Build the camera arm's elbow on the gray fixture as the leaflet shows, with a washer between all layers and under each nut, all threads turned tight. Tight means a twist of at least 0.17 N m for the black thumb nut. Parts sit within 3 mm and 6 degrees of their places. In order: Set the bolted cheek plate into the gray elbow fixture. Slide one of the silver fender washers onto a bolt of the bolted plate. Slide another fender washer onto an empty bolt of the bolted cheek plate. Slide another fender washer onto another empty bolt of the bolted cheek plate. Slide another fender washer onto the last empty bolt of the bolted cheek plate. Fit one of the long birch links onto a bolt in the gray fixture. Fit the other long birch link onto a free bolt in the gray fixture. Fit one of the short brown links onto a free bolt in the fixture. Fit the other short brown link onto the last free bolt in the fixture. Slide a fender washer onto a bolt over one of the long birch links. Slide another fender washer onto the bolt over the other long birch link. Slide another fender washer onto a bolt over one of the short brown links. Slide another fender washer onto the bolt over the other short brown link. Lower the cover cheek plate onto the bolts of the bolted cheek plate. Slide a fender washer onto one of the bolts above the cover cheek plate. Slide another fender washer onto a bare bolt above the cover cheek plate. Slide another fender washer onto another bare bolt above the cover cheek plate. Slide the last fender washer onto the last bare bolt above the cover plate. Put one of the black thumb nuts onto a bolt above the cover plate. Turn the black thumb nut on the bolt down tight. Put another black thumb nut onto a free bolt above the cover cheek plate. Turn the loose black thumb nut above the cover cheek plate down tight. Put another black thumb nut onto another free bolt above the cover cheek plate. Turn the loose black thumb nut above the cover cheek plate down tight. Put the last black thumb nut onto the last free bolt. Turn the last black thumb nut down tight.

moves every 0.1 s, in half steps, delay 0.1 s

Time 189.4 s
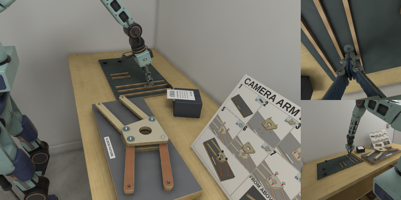C533 R506628491532594512464500593000e427499460

R502472500
R500480500
R500490500
R502494500
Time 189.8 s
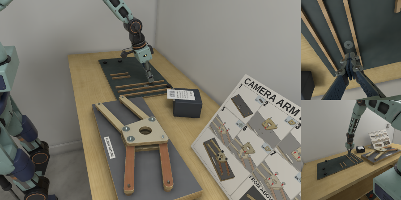C533 R506623491532594512464500593000e426496459

hold
hold
hold
R498500502500492504500
R496500502498482508510
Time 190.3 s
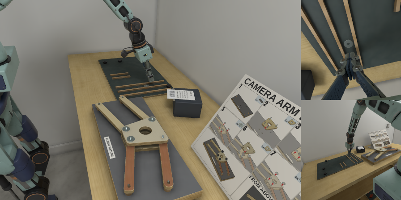C533 R506622491532594512464500593000e425496459

R496500500493474514507
R496500500491470516508
R496500500491470516500
R496500500491470516505
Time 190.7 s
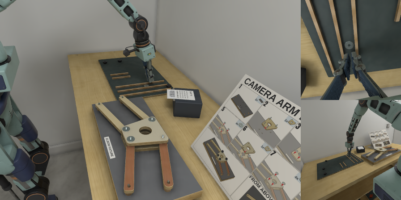C533 R505622491521597512448500585005e429499454

R496500500489470515500
R496502500487470515500
R494502500485470513500
R496500500485470513503
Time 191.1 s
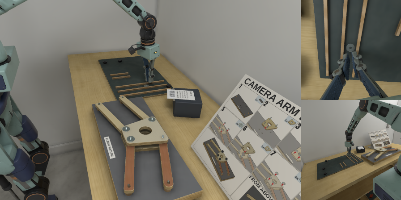C533 R504622491507599507430500572010e433505454

R496500500485470511500
R496502500483470511500
R496502500483470511500
R496500500481470509505
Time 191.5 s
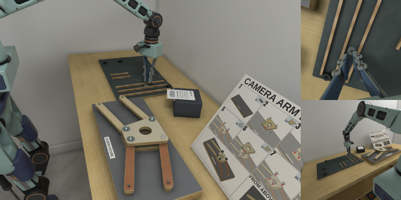C533 R503623491498600496416500554013e435513458

R496500500481470509500
R496500500480470507500
R498502498480472507500
R498502500480472505504
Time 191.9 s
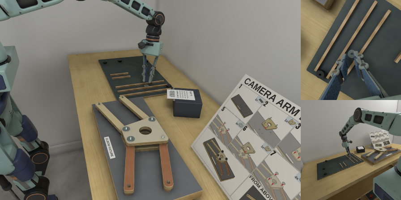C533 R502622491493598481406500533018e436521465

R498502500478470505500
R496502500478470503500
R496502498478472503500
R498500498478472501504
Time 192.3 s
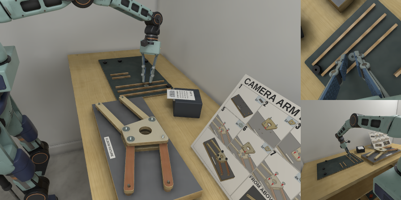C533 R502623491496593464401500512022e434528472

R498502500478472499500
R498500500476472499500
R498500500476472499500
R498502500476472497503
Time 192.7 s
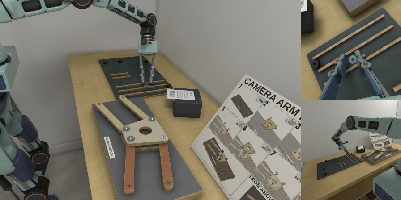C533 R501623491505586449400500491026e431531480

R498502498478472495500
R498500500478474493500
R498500500484480495500
R500500500490486497500
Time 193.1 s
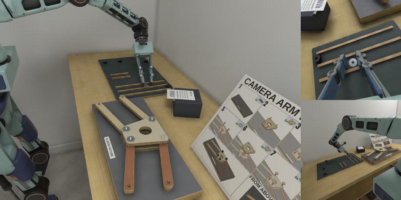C533 R501623491520576438405500470029e426530486

R500500498494492498500
hold
hold
hold
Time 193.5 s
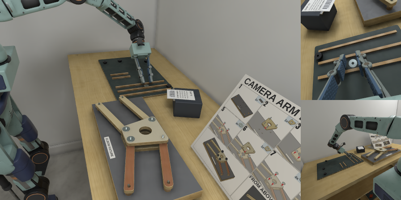C533 R501623491525572435407500463029e424529488

R500512502
R500522502
R500524502
R500516502500500498500
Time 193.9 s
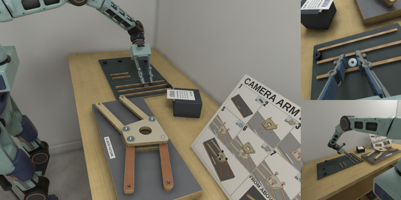C533 R501626491525572435407500464029e424531489

hold
R500506500
hold
hold
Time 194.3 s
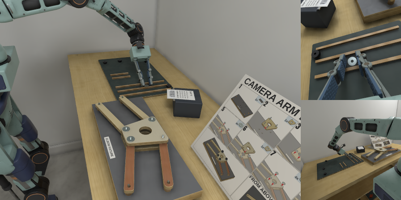C533 R501627491526572435407501464029e424532489

R500504500
R500502500500500500494
hold
hold
hold
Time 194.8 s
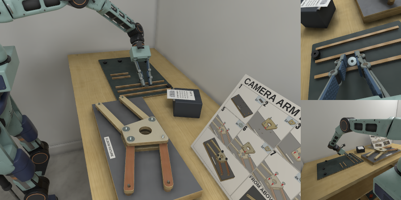C533 R501627491526571435407501464024e424533489

hold
R496502500
R494502498502500500496
R494502498
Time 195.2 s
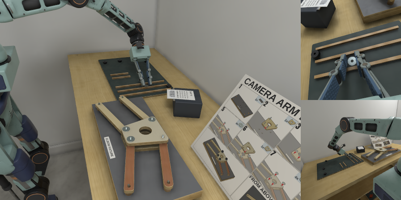C533 R500627491526572435407501464023e424532489

hold
hold
hold
hold
R500482502
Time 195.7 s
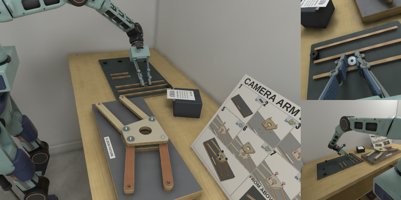C533 R500627491526572435407501464023e424531489

R500458500
R502426498e497450488
R503410490e495438480
R506416462
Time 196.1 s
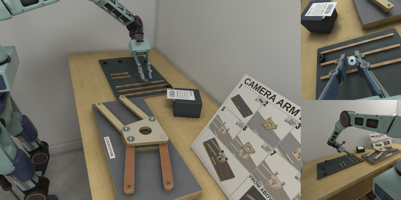C533 R500616491526572436407501464023e423524488

R508438434
R511468412
R514490401
R514502399
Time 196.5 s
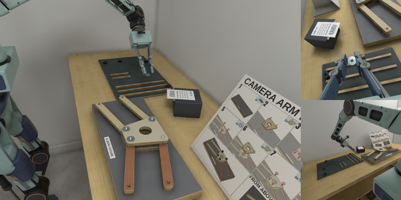C533 R502605475526572436407501464023e422509480

R514502401
R514500399
R514502399
R512504399
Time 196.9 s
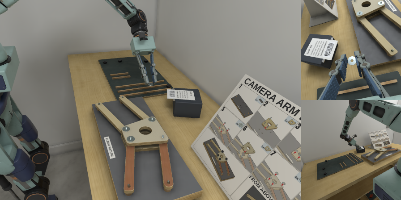C533 R505606453525572436407501464022e424502470

R514502397
R514502399
R514500399
R512502399
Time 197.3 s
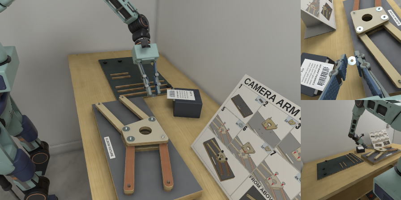C533 R508606431525572436407501464022e426498461

R514502399
R514502399
R514502401
R514502399
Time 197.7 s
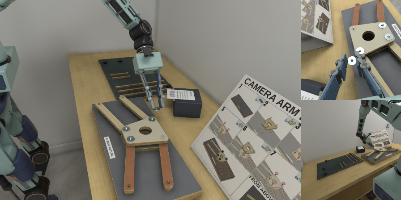C533 R511607408525572436407501464022e428497452

R514502399
R512502405
R511500414
R510500438
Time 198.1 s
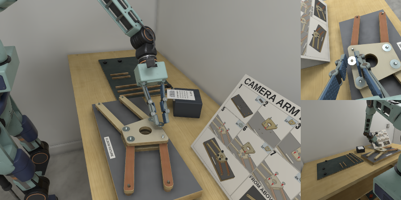C533 R513607387525572436407500464022e431498442

R506500462
R503500484
R500500494
R500500498500502500500
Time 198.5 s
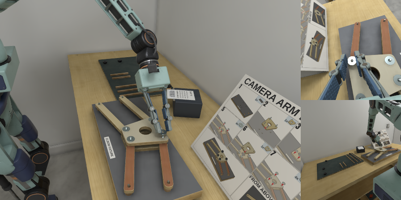C533 R515607379526572436407501464023e432499437

hold
hold
hold
R502504500
R504508498
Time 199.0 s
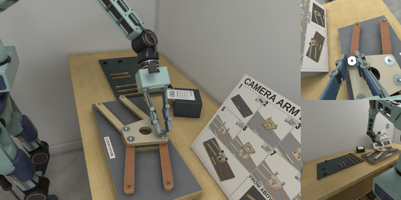C533 R515607379525572435406501465023e432499437

R502510498
R500508500
R500508500
R500510500
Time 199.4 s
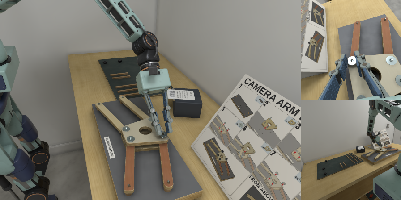C533 R515609379525572435406501465023e433500437

R500512500
R500510500
R500506500
hold
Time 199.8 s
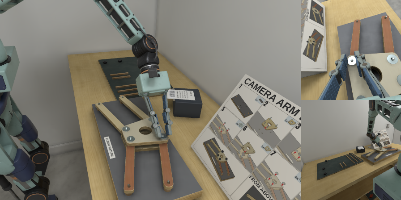C533 R515611379525572435406501465023e434502437

hold
R500500500500500500510
R500500500500500500508
hold
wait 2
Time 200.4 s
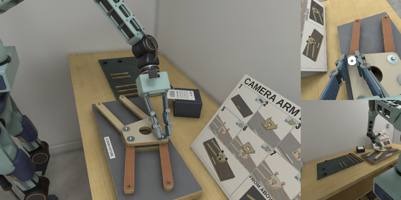C533 R515611379525572435406501465025e434502437

hold
R500496500
R498478502
R495462510
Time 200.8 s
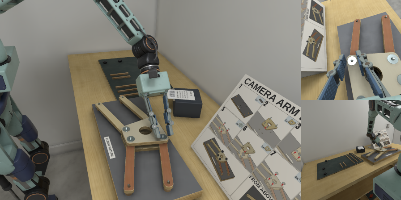C533 R515611379525572435406501465031e434502437

R481468543506504502500
R465484580510506505500
R456494598510508505500
R456498602512510505500
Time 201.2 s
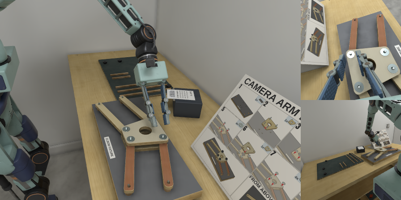C533 R511605388523575438406501467031e429495439

R456502598512510505500
R456502598512508505500e481480517
R456500600512508503500
R456502598512510505500
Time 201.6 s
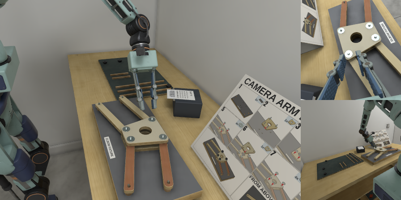C533 R501605410517580443404501473031e425490445

R456502600514510505500
R456502598514508505500
R456500598512508503500
R456502600512510503500
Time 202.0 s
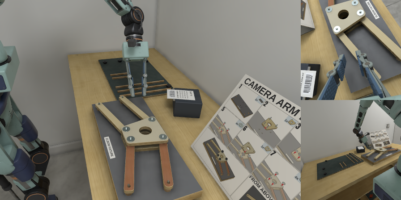C533 R492605431512586450402501479031e421487450

R456502600514510503500
R456500598514508503500
R456500600512508503500
R456502600512508503500
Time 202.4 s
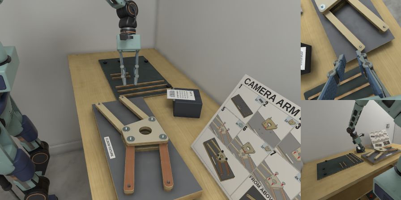C533 R482605453507590457401501485031e417485455

R456502600514508503500
R456500598514508503500
R456500600514510503500
R456502600512510503500
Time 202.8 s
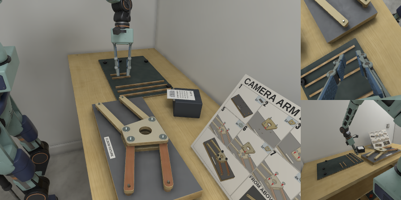C533 R473605475504594466400501492031e414484460

R456502598512508501500
R456502598514508501500
R458500598514508501500
R458500600514508501500
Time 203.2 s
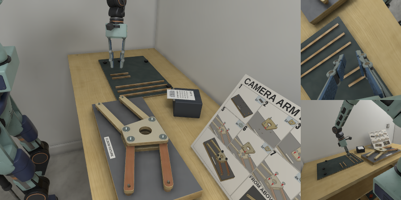C533 R463606496501597474400501498031e412485466

R456500600514508501500
R456500598512508501500
R456502598512508499500
R458502600514508499503
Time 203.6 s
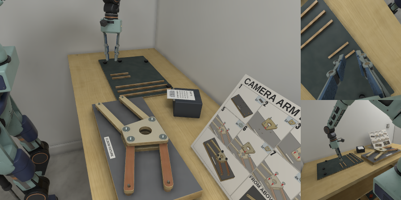C533 R454606518499599483400500504031e409487473

R458500600514508499500
R456502598514508499500
R456508598514508499500
R461518590512508499500
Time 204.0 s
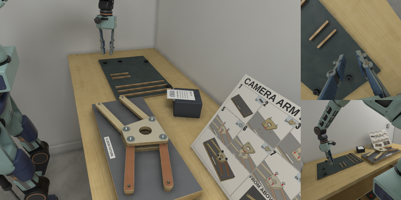C533 R444606540500600493401500511031e406490480

R470546566508506500500
R482570539506504500500
R493562516
R500538504
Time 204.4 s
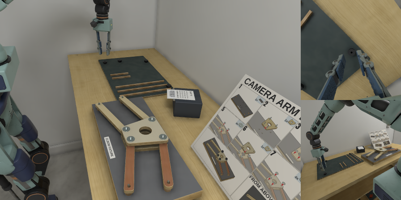C533 R437615555500600499401500515034e405498489

R502518500
R500510500
hold
R500500498
